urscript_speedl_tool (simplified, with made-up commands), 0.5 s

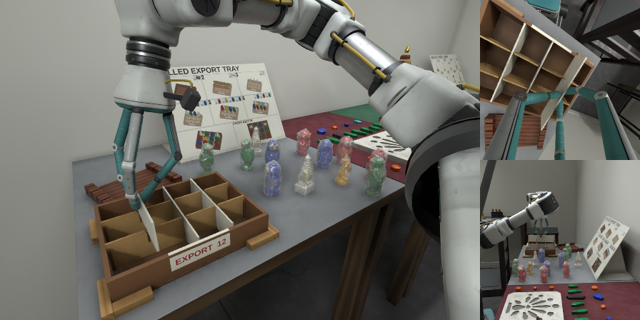R -165 222 342, -16 97 -17, -83 -23 -51, 10, tips 0 -4 197, 14 7 200, -14 7 200. Base. Camera 320, 0 41 91, 100 1 0

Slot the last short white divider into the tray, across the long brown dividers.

speedl(in_tool([-0.004, -0.002, 0.010, -0.01, -0.01, 0.00]), a=5)
rq_move(244)
set_thumb([0.000, 0.000, 0.000])
set_index([0.000, 0.000, 0.000])
set_middle([0.000, 0.000, 0.000])
set_base([0.000, 0.000, 0.000])
